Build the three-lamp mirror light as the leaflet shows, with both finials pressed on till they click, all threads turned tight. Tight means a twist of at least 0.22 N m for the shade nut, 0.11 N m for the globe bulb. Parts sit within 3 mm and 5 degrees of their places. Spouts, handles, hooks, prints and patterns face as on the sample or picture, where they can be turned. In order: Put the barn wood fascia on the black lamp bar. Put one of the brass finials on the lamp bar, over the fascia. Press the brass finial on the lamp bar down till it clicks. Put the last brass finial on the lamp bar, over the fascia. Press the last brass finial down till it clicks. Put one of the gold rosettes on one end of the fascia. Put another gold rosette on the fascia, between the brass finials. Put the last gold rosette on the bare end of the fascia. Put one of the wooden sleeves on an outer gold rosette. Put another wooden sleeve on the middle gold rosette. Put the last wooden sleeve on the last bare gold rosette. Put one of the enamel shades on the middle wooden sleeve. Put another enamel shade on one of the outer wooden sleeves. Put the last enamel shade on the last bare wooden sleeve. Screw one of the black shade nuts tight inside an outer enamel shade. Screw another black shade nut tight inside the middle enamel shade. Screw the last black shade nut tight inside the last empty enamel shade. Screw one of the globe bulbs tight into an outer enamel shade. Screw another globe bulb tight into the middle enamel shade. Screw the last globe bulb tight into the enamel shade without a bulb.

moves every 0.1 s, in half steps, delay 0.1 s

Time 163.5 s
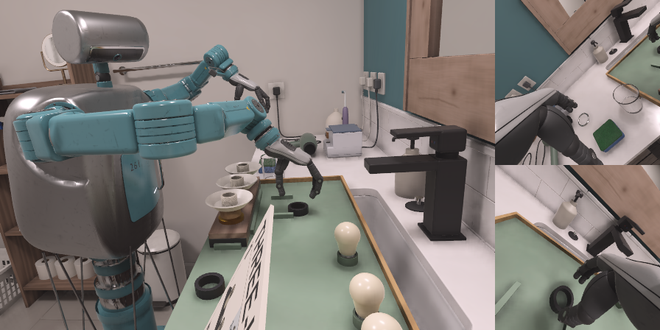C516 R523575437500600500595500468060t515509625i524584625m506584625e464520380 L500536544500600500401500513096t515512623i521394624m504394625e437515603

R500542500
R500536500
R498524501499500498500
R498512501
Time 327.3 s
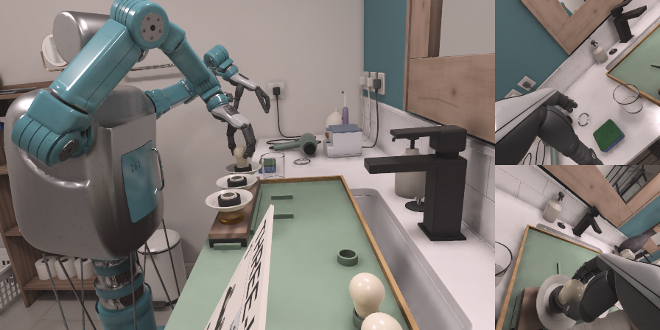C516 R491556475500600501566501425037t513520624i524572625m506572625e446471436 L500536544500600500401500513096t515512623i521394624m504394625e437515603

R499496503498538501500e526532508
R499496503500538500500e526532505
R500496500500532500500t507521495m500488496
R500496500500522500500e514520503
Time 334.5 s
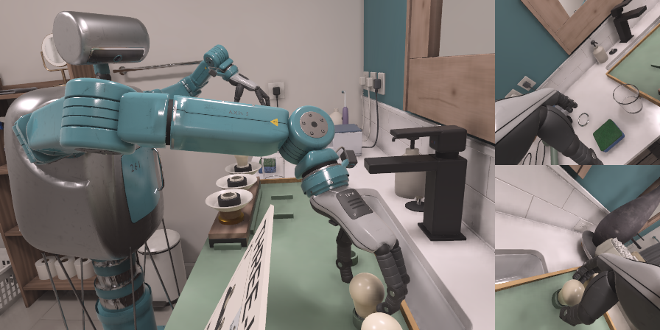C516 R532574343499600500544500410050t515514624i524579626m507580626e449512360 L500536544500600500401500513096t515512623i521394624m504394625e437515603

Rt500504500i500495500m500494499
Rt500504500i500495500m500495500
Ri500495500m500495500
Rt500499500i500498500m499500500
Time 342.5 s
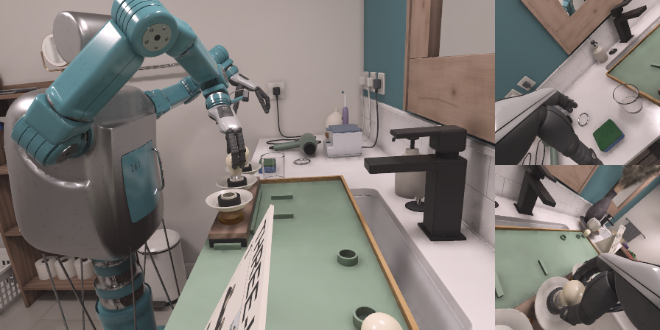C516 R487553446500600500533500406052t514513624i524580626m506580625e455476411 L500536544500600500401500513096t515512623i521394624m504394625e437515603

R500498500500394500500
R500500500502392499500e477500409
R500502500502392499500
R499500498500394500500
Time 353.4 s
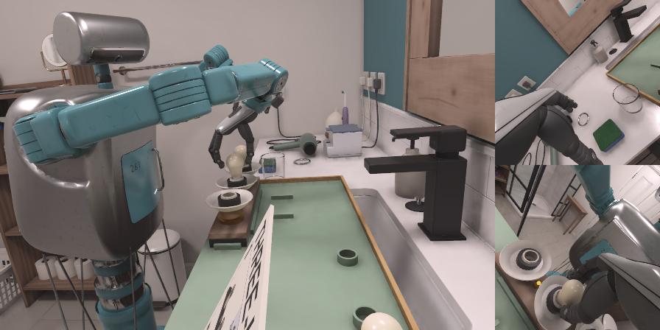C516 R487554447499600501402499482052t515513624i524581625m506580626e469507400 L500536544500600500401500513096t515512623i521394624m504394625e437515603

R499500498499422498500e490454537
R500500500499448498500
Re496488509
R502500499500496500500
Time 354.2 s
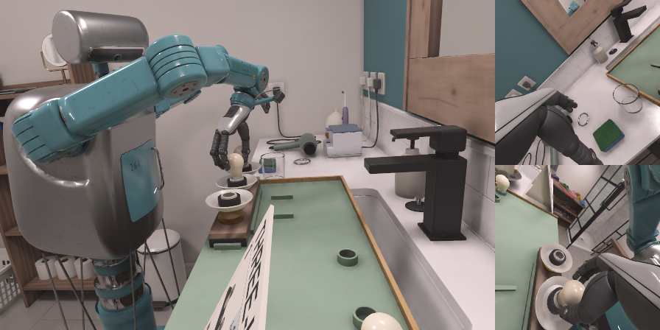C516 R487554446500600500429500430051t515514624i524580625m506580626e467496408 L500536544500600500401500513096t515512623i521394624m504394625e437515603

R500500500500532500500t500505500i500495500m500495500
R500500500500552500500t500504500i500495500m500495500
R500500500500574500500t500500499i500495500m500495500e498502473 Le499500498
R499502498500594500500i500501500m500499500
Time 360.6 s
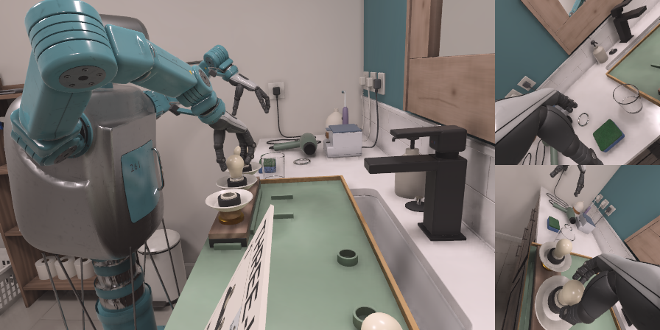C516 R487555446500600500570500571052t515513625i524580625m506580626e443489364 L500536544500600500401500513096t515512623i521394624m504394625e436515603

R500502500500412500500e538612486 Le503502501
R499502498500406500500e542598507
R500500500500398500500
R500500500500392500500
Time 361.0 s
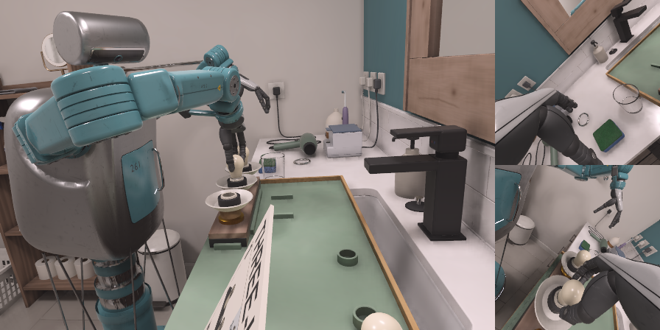C516 R487555446499600500515500599052t515513625i524580625m506580626e450510361 L500536544500600500401500513096t515512623i521394624m504394625e437515603

R501502502502388499500
R501502502501388497500e559514584
R498500501499388498500e551494591
R500500500499388498500
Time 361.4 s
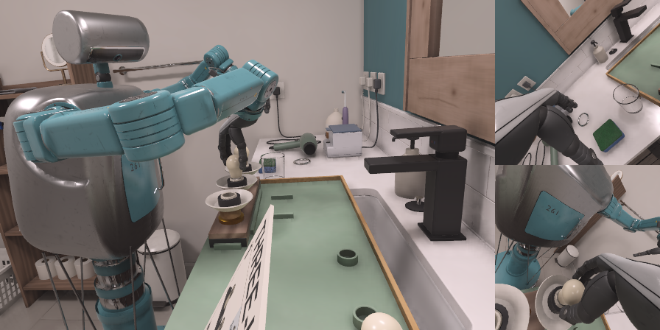C516 R487555446499600501439499579052t515513625i524580625m506580626e461517375 L500536544500600500401500513096t515512623i521394624m504394625e437515603

R501500502499388498500e535482596
R501502502498388497500e521454588
R500498500498388497500e511432583
R500498500498388497500e498424574
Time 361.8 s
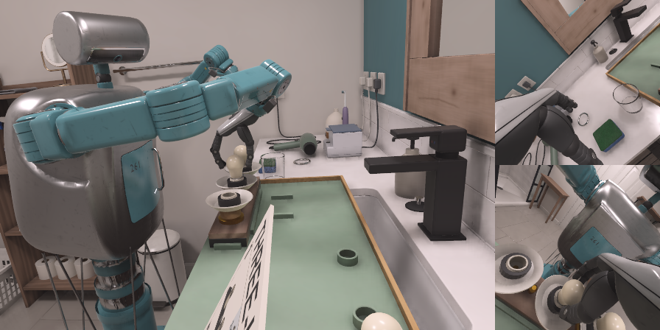C516 R487555447499600502400499509052t515513625i524580625m506580626e469513394 L500536544500600500401500513096t515512623i521394624m504394625e437515603

R500500500498390497500e492430564
R502500499499398498500e486440546
R500500500500414500500e488460526
R500500500500440500500
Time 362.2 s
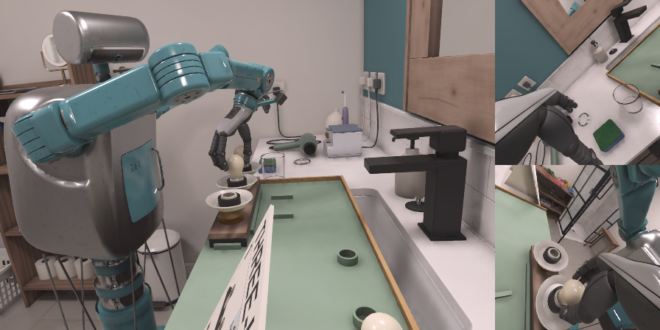C516 R487555446500600500424500436052t515513625i524580625m506580626e467498407 L500536544500600500401500513096t515512623i521394624m504394625e437515603

R500498500500470500500
R500500500
hold
hold
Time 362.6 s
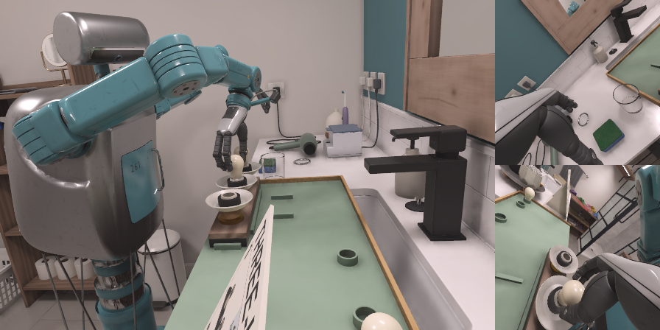C516 R487555446499600500445500417052t515513625i524580625m506580626e467496409 L500536544500600500401500513096t515512623i521394624m504394625e437515603

hold
R500500500500510500500t500503500i500498500m500497500
R500500500500522500500t500506500i500495500m500494500
R500500500499540498500i500495500e499498498
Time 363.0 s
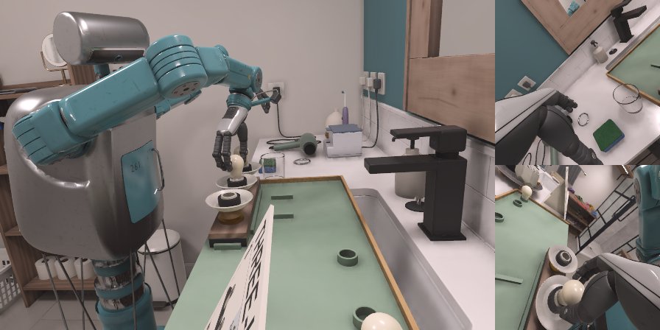C516 R487555446499600500440500420050t515514625i524579625m506578626e467496408 L500536544500600500401500513096t515512623i521394624m504394625e437515603

R500500500500560500500t500505500i500495500m500494500
R500500500500582500500t500505500i500495500m500494500e499504479
R502502499500596500500t500505500i500495500m500499500
R502500499500602500500t501504499i500498500m500498499e494506452
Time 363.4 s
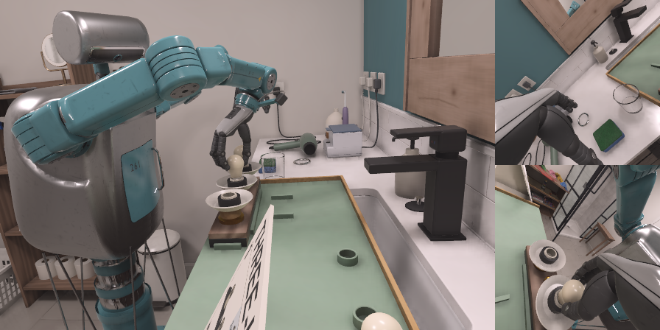C516 R487555446500600500409500458039t515519625i524574626m506573626e467497406 L500536544500600500401500513096t515512623i521394624m504394625e437515603

R502502499500604500500t502512497i499494498m500493497
R502500499500604500500t502520495i499490498m500489496
R500500500500604500500t502520495i499489498e481524408 Le500498500
R499500498501606502500e474532401
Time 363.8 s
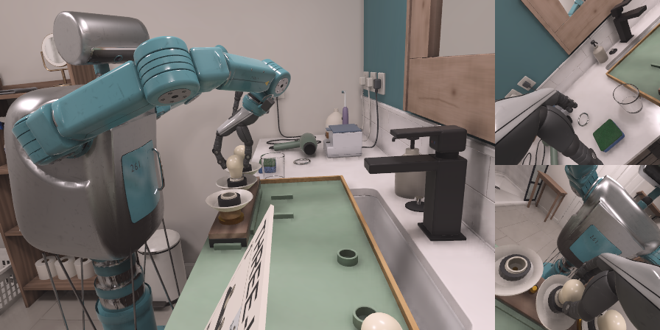C516 R487555446500600499405500532037t515521624i524573625m506573625e465498394 L500536544500600500401500513096t515512623i521394624m504394625e437515603

R499500498503606501500
R500500500500604500500t503519495
R500498500500604500500e442474425
R500500500500604500500
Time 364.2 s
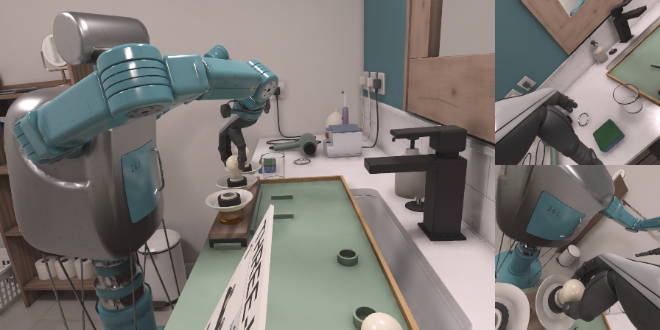C516 R487555446500600499455500589036t515521624i525573625m506572625e458501375 L500536544500600500401500513096t515512623i521394624m504394625e437515603

R500500500500604500500e437440459
R500498500500600500500
R498498501502594499500e442396520
R498498501502574499500
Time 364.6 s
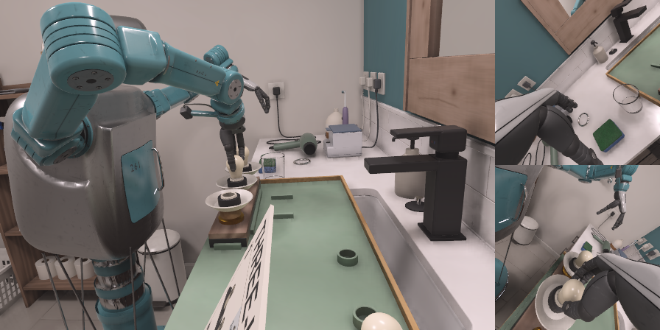C516 R487555446499600499527501596036t516521624i525573625m506572625e445489366 L500536544500600500401500513096t515512623i521394624m504394625e437515603

R499498503500550500500
R501498502500536500500
R501498502500532500500
R501498502500532500500
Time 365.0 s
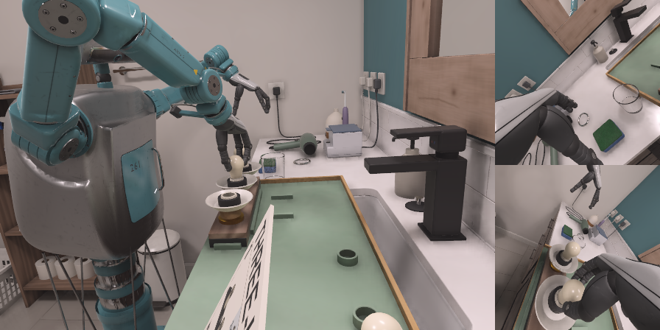C516 R487555446500600500560500580036t515521624i525573625m506572625e437471376 L500536544500600500401500513096t515512623i521394624m504394625e437515603

R500498500500532500500e477454561
R500498500500534500500e482470544
R500498500500538500500e488480533
R498500501498540501500e495488522
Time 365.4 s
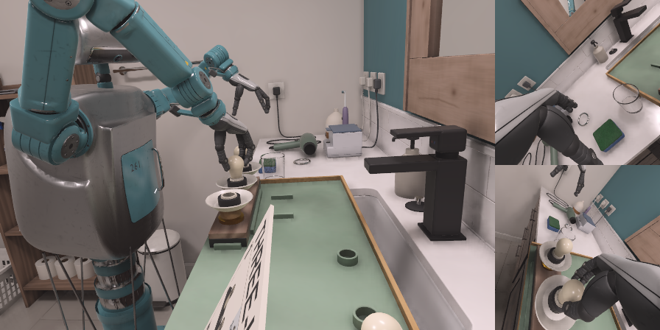C516 R487555446500600500578500563036t515521624i525573625m506572625e432461388 L500536544500600500401500513096t515512623i521394624m504394625e437515603

R499500503500540500500e504502502
R501498502502540499500e512512488
R501498502500544500500e519516488
R501500502500566500500e534522498
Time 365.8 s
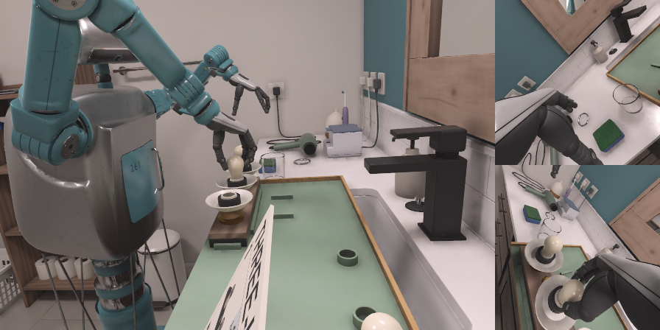C516 R487555446500600500593500538036t515521624i525573625m506572625e433461390 L500536544500600500401500513096t515512623i521394624m504394625e437515603

R501500502500590500500e553530514
R501500502500604500500e564534531
R501500502500606500500e568542545
R501498502500606500500e562542556
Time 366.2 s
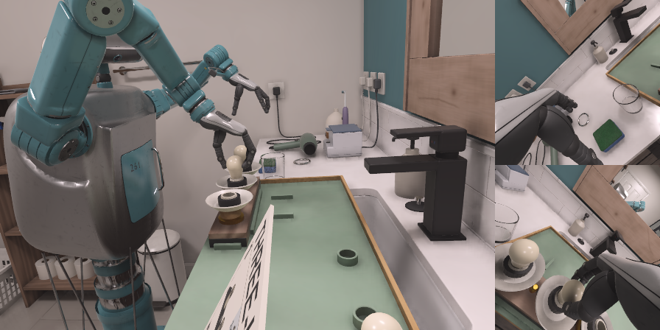C516 R487555446500600500597500474036t515521624i524572625m506572625e443467392 L500536544500600500401500513096t515512623i521394624m504394625e437515603

R501498502501600502500
R501500502498578501500
R501498502498554501500t504521495i498490497
R500498500500542500500
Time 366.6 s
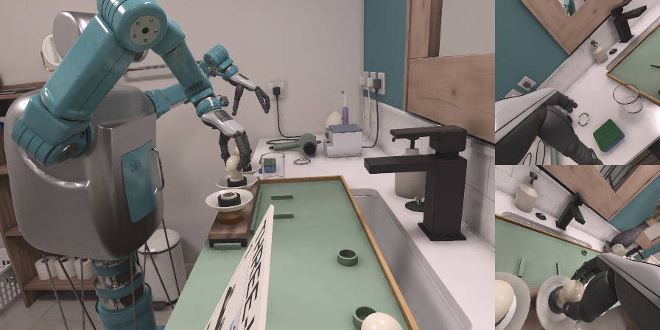C516 R487555446500600500562500422036t514521624i524572625m506572625e452473404 L500536544500600500401500513096t515512623i521394624m504394625e437515603

R500498500501538502500
R501498502501538502500
R501498502500538500500
R500498500500538500500
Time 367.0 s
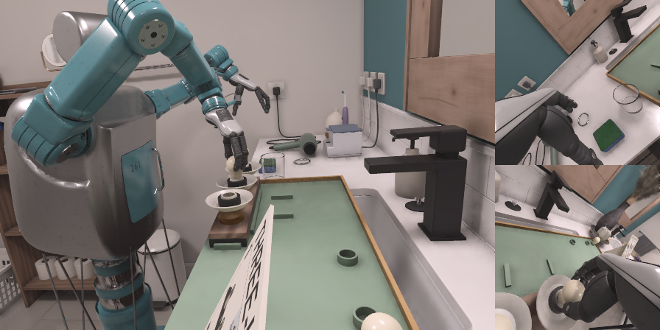C516 R487556446500600500538500407036t514521624i524572625m506572625e454475409 L500536544500600500401500513096t515512623i521394624m504394625e437515603

R500498500500538500500
R500498500500528500500t506521495
R500498500498518501500
R500498500500514500500
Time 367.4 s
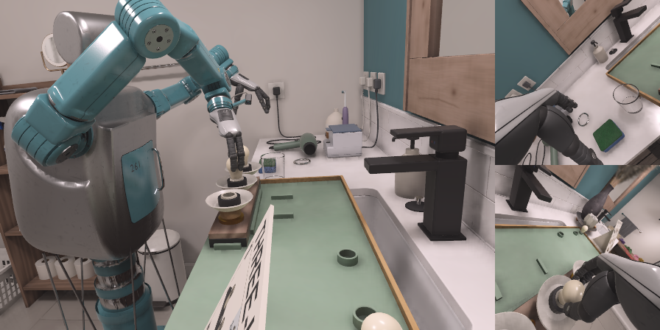C516 R487556446500600500516500401036t513521624i524572625m506572625e456476413 L500536544500600500401500513096t515512623i521394624m504394625e437515603

R500498500500514500500t508521495
R500498500500514500500
R500498500500514500500
R500498500500514500500e508510498
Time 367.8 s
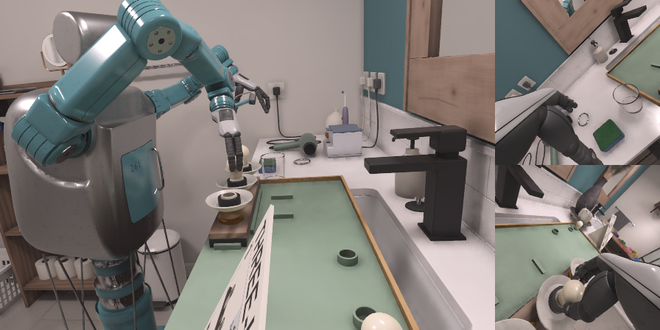C516 R487556446500600500507500400036t513521624i524572625m506572625e456477414 L500536544500600500401500513096t515512623i521394624m504394625e437515603

R500500500500496500500e500500500
hold
hold
hold
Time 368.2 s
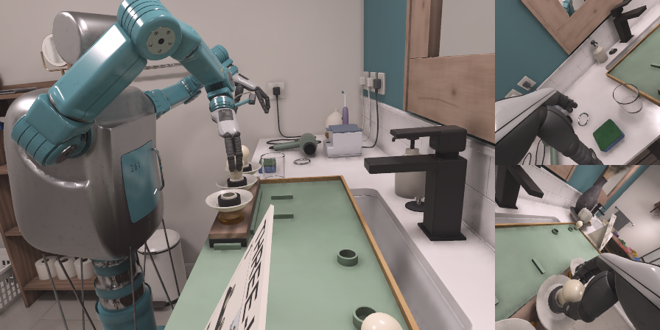C516 R487556446500600500508500400036t514521624i524572625m506572625e456477414 L500536544500600500401500513096t515512623i521394624m504394625e437515603

hold
Rt505513498i499494499m500495499
R500500500500500500500t501502500i500499500m500499500
Rt500499500i500501500m500501500
R501498502t500499500i500501500m500501500
R501488502500500500500t500498500i500502500m500502500
R500472500t501498500i500502500m500502500
R500446500t501493500i500508500m500508500
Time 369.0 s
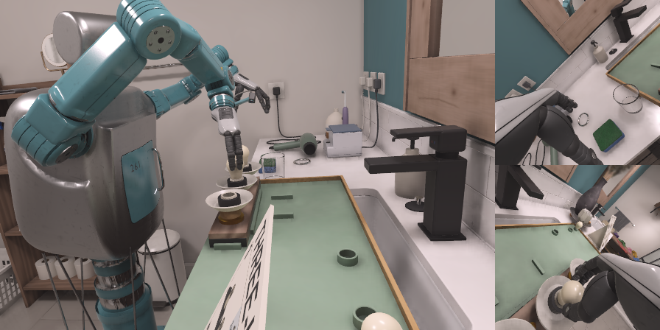C516 R487554447500600500508500400042t514518624i524575625m506575625e456477414 L500536544500600500401500513096t515512623i521394624m504394625e437515603

R501428494i500507500
R509430473500496500500
R519446446500492500500
R526474420500492500500
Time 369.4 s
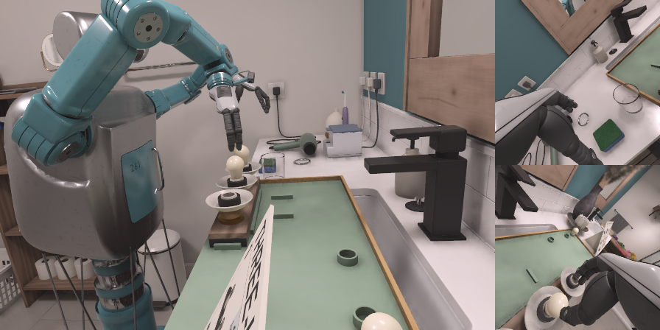C516 R488540443500600500510500401055t514512624i524582625m506582625e452472410 L500536544500600500401500513096t515512623i521394624m504394625e437515603

R531500406500492500500e486500428
R534514399500492500500e488508427
R534518399500492500500e488514427
R532520400498492501500
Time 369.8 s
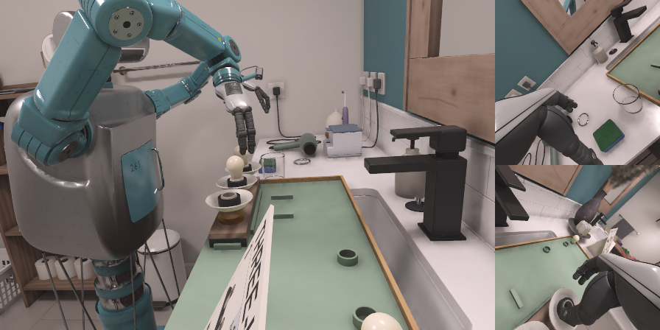C516 R495540423500600501516501401056t514512624i524582625m506582625e448471395 L500536544500600500401500513096t515512623i521394624m504394625e437515603

R532518400497492499500
R533518402499492498500
R535518401500492500500
R535518401500492500500e486540436
